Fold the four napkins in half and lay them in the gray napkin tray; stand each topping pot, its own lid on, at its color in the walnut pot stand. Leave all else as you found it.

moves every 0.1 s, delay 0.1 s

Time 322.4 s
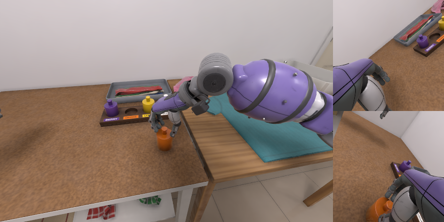C535 R498571332498600501410497544043t515518625i521576626m504577626r487571621e590542300 L390550314500600503506503400072t515497624i521410626m504410625r487409621e375527219 E489535

Rr500515500
hold
hold
Rr500501500
Rr500501500
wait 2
R499501500
R498503500
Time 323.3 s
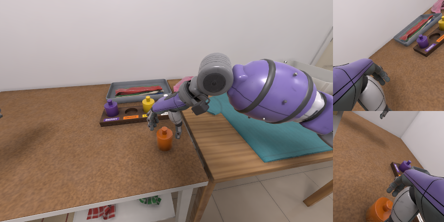C535 R498571332498600501410497544071t515504625i521590626m504589626r487590622e590542300 L390550314500600503506503400072t515497624i521410626m504410625r487409621e375527219 E489535

R497506500500501499500
R497508500
R498509500
R499509500
R500510500
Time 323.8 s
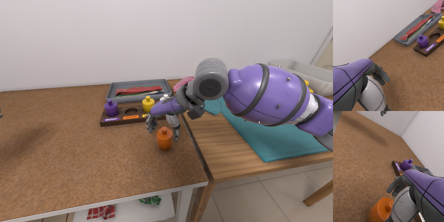C535 R497574332498600501411498545071t515504625i521590626m504589626r487590622e589543301 L390550314500600503506503400072t515497624i521410626m504410625r487409621e375527219 E489535

R500511500
R501510500
R500507500e502499499
R500503500
hold
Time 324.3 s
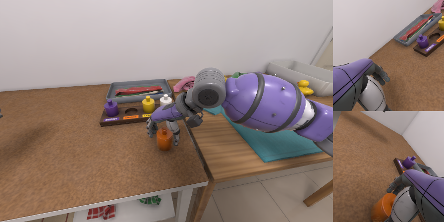C535 R497580332498600501411498545071t515504625i521590626m504589626r487590622e590545300 L390550314500600503506503400072t515497624i521410626m504410625r487409621e375527219 E489535

hold
Ri500499500m500497500r500497500
Rt500503500i500497500m500495500r500495500
hold
Ri500496500m500495500r500495500
Rt500502500i500496500m500495500r500495500
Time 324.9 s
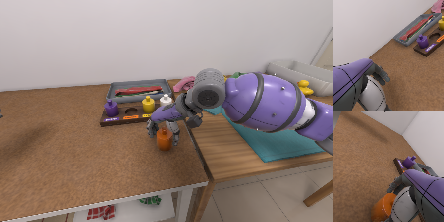C535 R497580332498600501411498545065t515506625i521587626m504585626r487585622e590545300 L390550314500600503506503400072t515497624i521410626m504410625r487409621e375527219 E489535

Rt500503500i500496500m500495500r500495500
Ri500496500m500495500r500495500
Rt500503500i500496500m500494500r500495500
Rt500503500i500496500m500494500r500495500
Rt500503500i500495500m500494500r500495500
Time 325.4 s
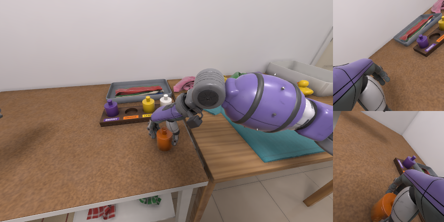C535 R497580332498600501411498545054t515510625i521580626m504576626r487577622e590545300 L390550314500600503506503400072t515497624i521410626m504410625r487409621e375527219 E489535

Rt500503500i500495500m500498500r500495500
Rt500499500i500494500m500500499r500495500
Ri500494500r500495500
Ri500494500r500495500
Rt500501499i500498499r500498500
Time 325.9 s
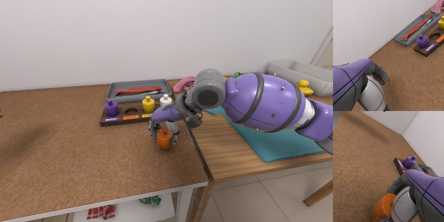C535 R497580332498600501411498545049t515510625i521573626m504574625r487569622e590545300 L390550314500600503506503400072t515497624i521410626m504410625r487409621e375527219 E489535

Rt500507499i499496499m500499500
Rt501514499i499494499m501497500
Rt501516498i500492498m501496499
Rt501514499i500491498
Rt501516499i500488498m500494499r500497500
hold
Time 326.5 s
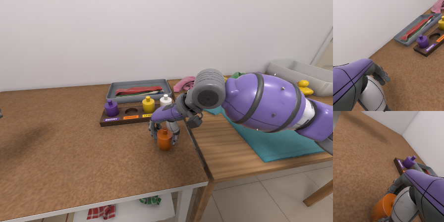C535 R497580332498600501411498545045t515513624i521572625m504574625r487568622e590545300 L390550314500600503506503400072t515497624i521410626m504410625r487409621e375527219 E489535

Ri499489498r500498500
Rt501516498
hold
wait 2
R499495501
R498489501
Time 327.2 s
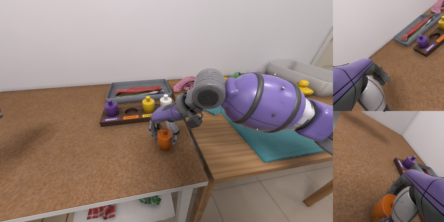C535 R497580332498600501411498545044t515512625i521571626m504573625r487566622e590545300 L390550314500600503506503400072t515497624i521410626m504410625r487409621e375527219 E489535

R497484502500501500500
R496482503500502500500
R493484504500504500500
R490488505500505500500
R485489507500507500500
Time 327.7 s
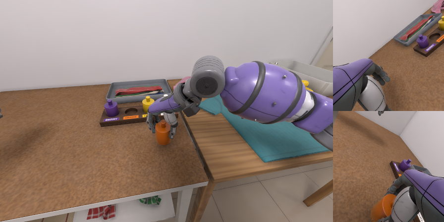C535 R495572334498600501412498548045t515512625i521571626m504573625r487566622e587542302 L390550314500600503506503400072t515497624i521410626m504410625r487409621e375527219 E489535

R480490509500509500500
R476492510500510500500
R473493512500510500500
R473494514500510500500
R474495515501510500500
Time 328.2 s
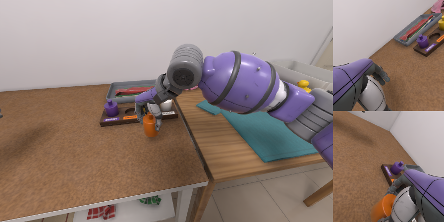C535 R484568339499600501421499561045t515512625i521571626m504573625r487566622e575539308 L390550314500600503506503400072t515497624i521410626m504410625r487409621e375527219 E489535

R477497515501510500500
R479497516500511500500e475493506
R481497518500511500500e475492505
R481498520501511500500e475494504
R482499522501511500500
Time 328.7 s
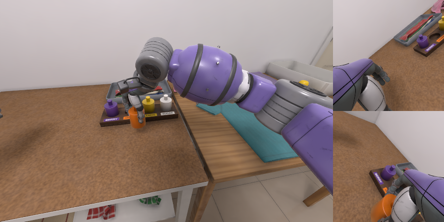C535 R472566347499600501434499575045t515512625i521571626m504573625r487566622e560536313 L390550314500600503506503400072t515497624i521410626m504410625r487409621e375527219 E489535

R484499522501510500500
R487498525501510501500
R489499526500510501500
R490501527500509500500
R491502526501507500500
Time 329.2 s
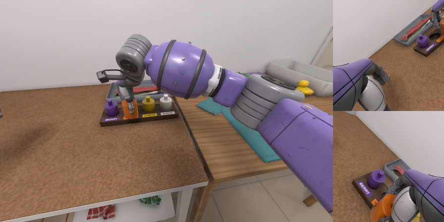C535 R464566360499600501450499587045t515512625i521571626m504573625r487566622e546534314 L390550314500600503506503400072t515497624i521410626m504410625r487409621e375527219 E489535

R493502525501507500500
R495503521501506500500
R496505518501504500500
R497508515500502500500
R497509512500502500500
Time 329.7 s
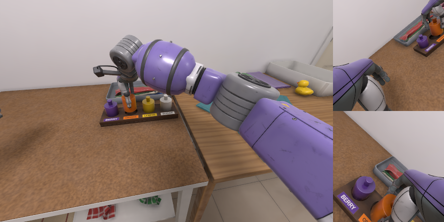C535 R460568372500600502460498592045t515512625i521571626m504573625r487566622e535533313 L390550314500600503506503400072t515497624i521410626m504410625r487409621e375527219 E489535

R498508508
R499505504
hold
hold
hold
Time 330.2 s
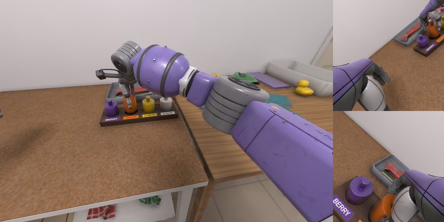C535 R459571376500600502462498592045t515512625i521571626m504573625r487566622e531534312 L390550314500600503506503400072t515497624i521410626m504410625r487409621e375527219 E489535

R499501500
R499503500
R499504500
R500504500
R500505500
R500505500
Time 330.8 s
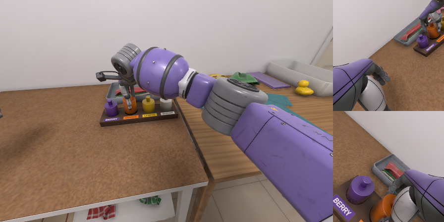C535 R459573376500600502462498592045t515512625i521571626m504573625r487566622e531535312 L390550314500600503506503400072t515497624i521410626m504410625r487409621e375527219 E489535

R500505500
R500505500t500516498m500494498e501499500
R500505500
R500504500
R500505500
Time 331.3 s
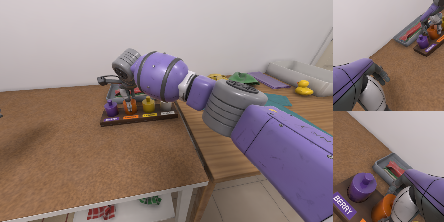C535 R459576376500600502462498592044t515512625i521571626m504573625r487566622e531536312 L390550314500600503506503400072t515497624i521410626m504410625r487409621e375527219 E489535

R500505500
hold
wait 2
Rt500508499i500495499m500497499
Rt500501500i500500501m500500501
Rt500499500i500501500m500501500r500501500
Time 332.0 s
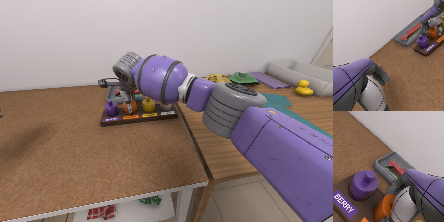C535 R459578376500600502462498592045t515511625i521571626m504573625r487565622e532537312 L390550314500600503506503400072t515497624i521410626m504410625r487409621e375527219 E489535

Rt500499500i500502500m500502500r500502500
Rt500498500i500502499m500502499r500503500
Rt500498500i500503500m500503500r500504500
Rt500494500i500512500m500510500r500512500
Rt500490500i500517500m500514501r500516501
Rt500493500m500512500r500515500
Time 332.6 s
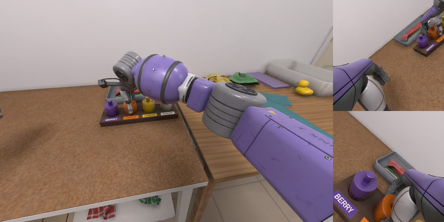C535 R459578376500600502462498592060t515506625i521581626m503581625r487575622e532537312 L390550314500600503506503400072t515497624i521410626m504410625r487409621e375527219 E489535

Rt500499500r500513499
hold
hold
Rm501500500r500501500
R501500499
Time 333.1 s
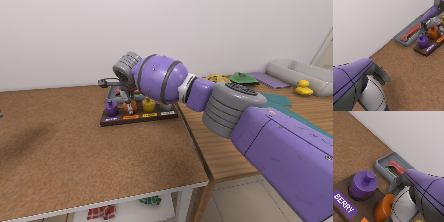C535 R459578376500600502462498592073t515503625i521591626m503590625r487591621e532537312 L390550314500600503506503400072t515497624i521410626m504410625r487409621e375527219 E489535

hold
R501500499
R500500499
R500500499
hold
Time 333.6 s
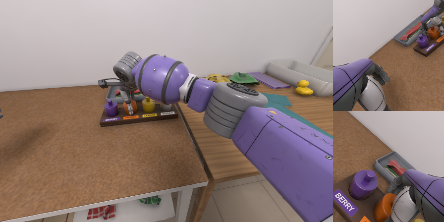C535 R459578376500600502462498592073t515503625i521591626m504590625r487591622e532537312 L390550314500600503506503400072t515497624i521410626m504410625r487409621e375527219 E489535

hold
R500498500
R500495500
R500491500
R500488500
R500485500
R500483500
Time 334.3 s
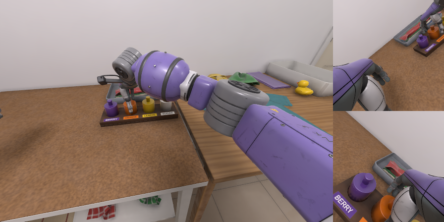C535 R459574376499600502462498592073t515503625i521591626m504590625r487591622e532536312 L390550314500600503506503400072t515497624i521410626m504410625r487409621e375527219 E489535

R500479499
R501476498
R503474495
R505475491
R509478487500501500500
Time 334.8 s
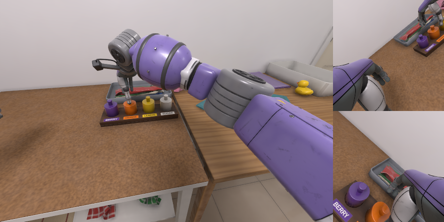C535 R460563375500600502462498592073t515503625i521591626m504590625r487591622e532530312 L390550314500600503506503400072t515497624i521410626m504410625r487409621e375527219 E489535

R513482485e520491503
R518486484500502500500e525492503
R522489484
R525490483500501500500
R527492483500501500500
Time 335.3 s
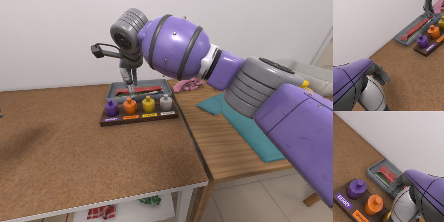C535 R467553367499600503464497593073t515503625i521591626m504590625r487591622e544526313 L390550314500600503506503400072t515497624i521410626m504410625r487409621e375527219 E489535

R528493484500502500500
R530494484500502500500
R528495485500501500500
R527497486500501500500
R526498487500502500500
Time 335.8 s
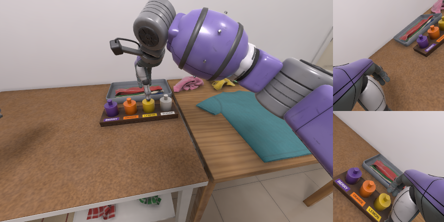C535 R482550358499600504466496594073t515503625i521591626m504590625r487591622e560527313 L390550314500600503506503400072t515497624i521410626m504410625r487409621e375527219 E489535

R526497487
R527497487500501500500e528497492
R527498487500501500500e528499491
R528498488500501500500e527499490
R527498488500501500500e524501490
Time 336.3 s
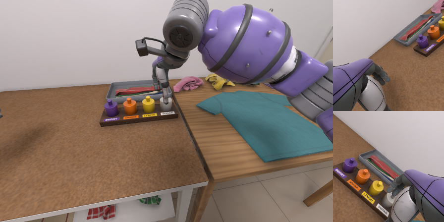C535 R497548351498600505469495595073t515503625i521591626m504590625r487591622e575528309 L390550314500600503506503400072t515497624i521410626m504410625r487409621e375527219 E489535

R528498488500501500500e527503488
R528499489500501500500e526502487
R529499490500502500500
R528498490
R527499490500501500500
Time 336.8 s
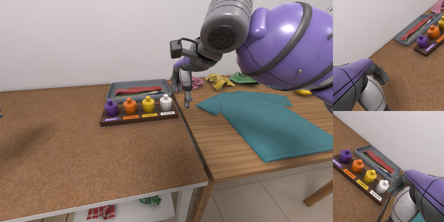C535 R512547345498600506471494596073t515503625i521591626m504590625r487591622e589528302 L390550314500600503506503400072t515497624i521410626m504410625r487409621e375527219 E489535

R525500492
R522500493500501500500
R520500494
R517499495500501499500
R515499496
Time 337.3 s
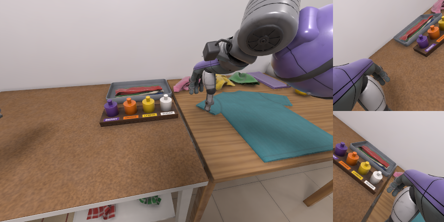C535 R525547341498600506473493596073t515503625i521591626m504590625r487591622e600530294 L390550314500600503506503400072t515497624i521410626m504410625r487409621e375527219 E489535

R512500497
R510501497
R506500498
hold
hold
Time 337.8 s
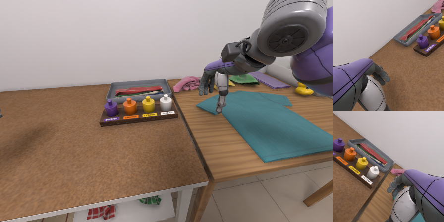C535 R531547339499600507473493596073t515503625i521591626m504590625r487591622e604530290 L390550314500600503506503400072t515497624i521410626m504410625r487409621e375527219 E489535

hold
hold
hold
hold
hold
